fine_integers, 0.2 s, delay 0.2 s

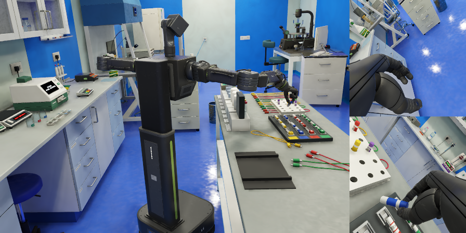R 427 -577 110, 12 -10 -99, 85 -50 15, 3, tips 13 29 104, 13 50 106, 6 38 54, -8 35 48, -18 34 44. L 281 532 135, 0 0 -100, -67 -74 0, 36, tips 13 -15 105, 20 -64 105, 6 -64 105, -8 -34 55, -18 -33 50. Base. Camera -1220 -1184 614, 69 64 -32, 66 -75 -6
42677,-57731,11007,25952,14876,734,269,1338,2868,10434,1304,5012,10565,584,3782,5388,-808,3507,4802,-1814,3416,4414,28067,53180,13474,-29262,11357,83,3591,1284,-1506,10472,1997,-6362,10548,568,-6350,10521,-815,-3432,5491,-1828,-3306,4969,0,0,0

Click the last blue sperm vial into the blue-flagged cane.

32898,-61798,10334,29384,11724,2862,0,1448,3587,10226,1412,4299,10323,582,3780,5375,-816,3429,4859,-1793,3418,4415,28053,53177,13487,-29261,11355,65,3589,1265,-1513,10490,1999,-6359,10550,566,-6436,10546,-815,-3433,5503,-1815,-3306,4973,-12,-10,-1
